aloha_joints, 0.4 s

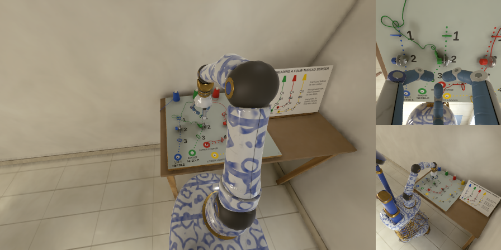R joints 4 24 6 99 -2 57 121, 520 8 897, 0 0 -100, -48 -88 0, 19, tips 0 -18 132, 15 8 132, -15 9 132. Torso joints 437. Base. Head -6 51. Camera 15 142 1455, 62 -7 -78, -11 -99 0
[0.062, 0.410, 0.099, 1.731, -0.044, 0.998, 2.119, 0.14, 0.000, -0.018, 0.132, 0.015, 0.008, 0.132, -0.015, 0.009, 0.132, 0.437, 0.000, 0.000, 0.000, -0.113, 0.897]

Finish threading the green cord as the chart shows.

[-0.005, 0.482, 0.032, 1.674, -0.016, 0.983, 2.406, 0.14, 0.000, -0.018, 0.133, 0.016, 0.009, 0.132, -0.016, 0.009, 0.133, 0.437, 0.000, 0.000, 0.000, -0.111, 0.897]
